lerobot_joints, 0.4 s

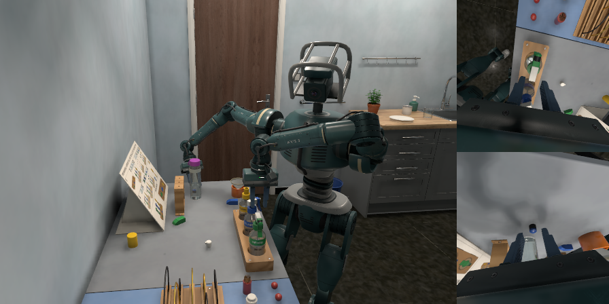R joints 78 118 -119 84 -40 66 55, 146 -570 33, 25 51 -82, -90 43 -1, 36. L joints 118 10 -112 95 118 -72 119, 414 -15 223, 0 -1 -100, 69 -73 1, 32. Torso joints 446. Base. Camera 1259 517 753, -74 -58 -33, -62 79 1
{"right_j1.pos": 77.9, "right_j2.pos": 117.6, "right_j3.pos": -119.3, "right_j4.pos": 84.0, "right_j5.pos": -40.1, "right_j6.pos": 65.5, "right_j7.pos": 55.4, "right_grip.pos": 33, "left_j1.pos": 118.3, "left_j2.pos": 9.8, "left_j3.pos": -112.0, "left_j4.pos": 95.4, "left_j5.pos": 117.6, "left_j6.pos": -72.1, "left_j7.pos": 119.3, "left_grip.pos": 29, "t1.pos": 446.2, "forward.pos": 0.0, "left.pos": 0.0, "turn_left.pos": 0.0}

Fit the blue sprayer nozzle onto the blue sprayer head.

{"right_j1.pos": 78.5, "right_j2.pos": 116.3, "right_j3.pos": -122.1, "right_j4.pos": 85.0, "right_j5.pos": -39.4, "right_j6.pos": 62.4, "right_j7.pos": 55.0, "right_grip.pos": 26, "left_j1.pos": 118.3, "left_j2.pos": 9.9, "left_j3.pos": -112.0, "left_j4.pos": 95.4, "left_j5.pos": 117.6, "left_j6.pos": -72.0, "left_j7.pos": 119.3, "left_grip.pos": 29, "t1.pos": 446.2, "forward.pos": 0.0, "left.pos": 0.0, "turn_left.pos": 0.0}
